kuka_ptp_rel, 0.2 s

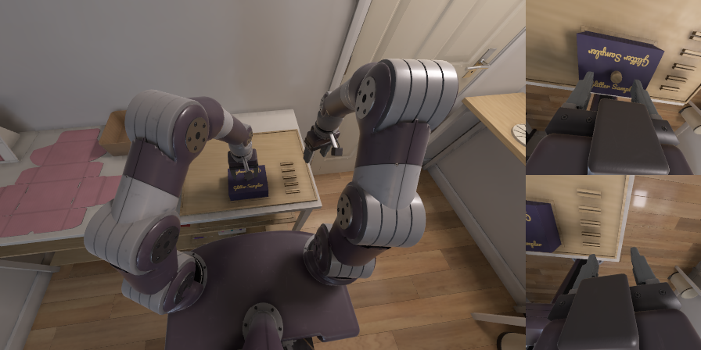R joints 11 9 23 105 0 42 -27, 404 -256 179, 0 0 -100, 28 -96 0, 60. L joints -29 19 28 97 -1 34 28, 399 5 117, 2 0 -100, -2 -100 0, 70. Torso joints 705. Base. Camera 10 -11 746, 51 -7 -86, -13 -99 0

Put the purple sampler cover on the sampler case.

R: PTP_REL {A1 0.02, A2 0.08, A3 -0.02, A4 -0.09, A5 0.01, A6 0.04, A7 -0.03}
L: PTP_REL {A1 2.60, A2 -5.95, A3 -1.01, A4 4.00, A5 0.15, A6 2.97, A7 -2.75}
